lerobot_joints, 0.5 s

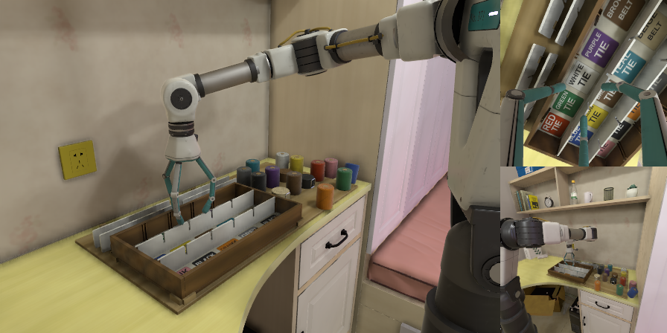R joints 79 45 -94 78 -96 76 57, 580 -237 76, 0 0 -100, -92 40 0, 77, tips 0 -45 200, 39 22 199, -39 23 199. Torso joints 390. Base. Camera 199 515 494, 26 -91 -34, -96 -28 0
{"j1.pos": 79.4, "j2.pos": 45.4, "j3.pos": -94.1, "j4.pos": 78.2, "j5.pos": -95.7, "j6.pos": 76.3, "j7.pos": 57.4, "grip.pos": 44, "thumb_x.pos": 0.0, "thumb_y.pos": -45.0, "thumb_z.pos": 199.5, "index_x.pos": 38.8, "index_y.pos": 22.1, "index_z.pos": 199.1, "middle_x.pos": -38.6, "middle_y.pos": 22.6, "middle_z.pos": 199.0, "t1.pos": 390.1, "forward.pos": 0.0, "left.pos": 0.0, "turn_left.pos": 0.0}

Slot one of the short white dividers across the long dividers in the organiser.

{"j1.pos": 80.2, "j2.pos": 36.6, "j3.pos": -92.3, "j4.pos": 61.5, "j5.pos": -93.8, "j6.pos": 78.0, "j7.pos": 49.2, "grip.pos": 26, "thumb_x.pos": 0.0, "thumb_y.pos": -27.3, "thumb_z.pos": 199.6, "index_x.pos": 23.8, "index_y.pos": 14.2, "index_z.pos": 199.8, "middle_x.pos": -24.1, "middle_y.pos": 14.2, "middle_z.pos": 199.7, "t1.pos": 390.0, "forward.pos": -0.2, "left.pos": 0.0, "turn_left.pos": 0.0}
